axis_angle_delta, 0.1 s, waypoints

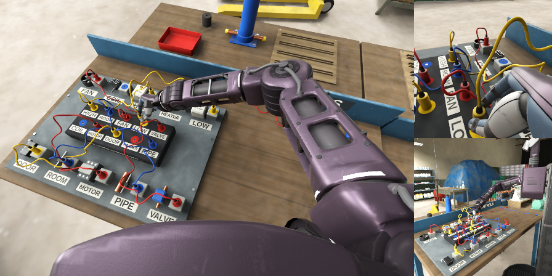R 472 219 89, -33 54 -78, 86 51 -2, 4, tips 12 28 104, 13 52 105, 5 37 54, -8 36 48, -19 34 44. Base. Head 0 62. Camera 116 -1 612, 47 0 -88, 0 -100 0

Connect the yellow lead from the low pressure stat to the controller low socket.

position: 0.0 0.0 -0.1; rotation: 0.03 -1.00 0.00 0.9; gripper: 0.0; thumb: 0.0 0.6 -0.1; index: 0.0 -0.6 -0.1; middle: 0.1 0.0 0.2; ring: 0.0 -0.1 0.1; little: 0.0 0.0 0.0
base: 0.0 0.0 0.0
head: 0.1 -0.1
